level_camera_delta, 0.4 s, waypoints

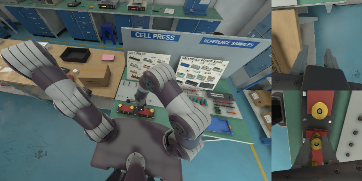R 34 729 272, 2 100 0, -9 0 100, 25. L -350 651 321, 12 98 13, -39 17 -91, 39. Base. Camera 1641, 0 85 53, 100 0 0

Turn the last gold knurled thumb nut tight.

R497501499500526501493 L500500500500501500500 B500500500
